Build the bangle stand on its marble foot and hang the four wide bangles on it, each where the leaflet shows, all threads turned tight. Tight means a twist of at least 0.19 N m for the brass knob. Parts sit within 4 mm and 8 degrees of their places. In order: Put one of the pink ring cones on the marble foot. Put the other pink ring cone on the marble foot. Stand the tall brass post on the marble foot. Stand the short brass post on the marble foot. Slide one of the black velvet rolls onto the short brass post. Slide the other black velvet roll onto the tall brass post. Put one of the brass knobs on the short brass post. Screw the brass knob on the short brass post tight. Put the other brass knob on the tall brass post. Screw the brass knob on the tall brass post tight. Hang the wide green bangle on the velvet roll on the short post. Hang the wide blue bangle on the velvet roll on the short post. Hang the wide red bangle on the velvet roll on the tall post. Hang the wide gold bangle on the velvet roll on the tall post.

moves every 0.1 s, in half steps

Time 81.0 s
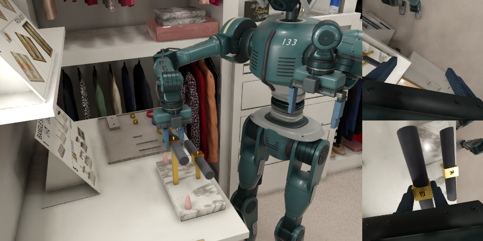C527 R492633465499600500595501533036e484587539 L586599435500600500565500424110e655562412

hold
R500504500502500500511
hold
R500502500
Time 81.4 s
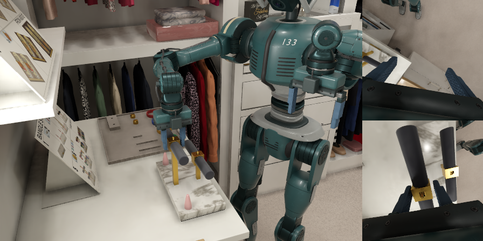C527 R492634465499600501595501533047e484587538 L586599435500600500565500424110e655562412

hold
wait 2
R500490500
R500480500
R500462500
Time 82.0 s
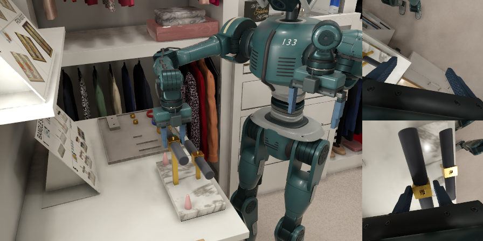C527 R491631465499600501595501533047e484586538 L586599435500600500565500424110e655562412

R498450502500498500495
R493444516500496500500
R486448533500494500500
R476466559500490500500e477482553
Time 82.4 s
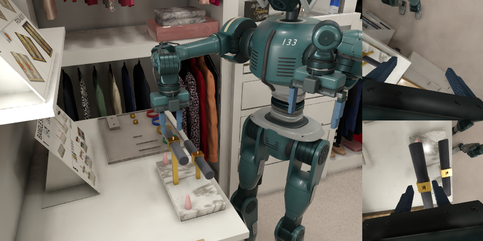C527 R489620470499600500593501536042e483582541 L586599435500600500565500424110e655562412

R468482579500484500500e473490576
R462498592500480498500e475504596
R462508601500478498500e480508603
R460520601500478500500e488510602
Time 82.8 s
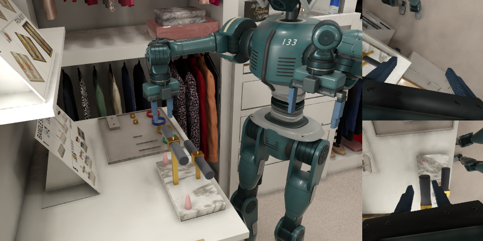C527 R481620490499600499587501550042e477581560 L586599435500600500565500424110e655562412

R459528599502480500500e496512600
R461536599502480500500e504514599
R461536599500478500500e511508604
R461536599500478500500e518502598
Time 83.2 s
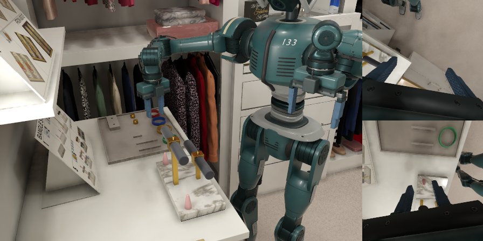C527 R473628511499600499578502563042e478584583 L586599435500600500565500424110e655562412

R461536599502480498500
R459538599502480500500
R461538597500480500500
R461536599500478500500
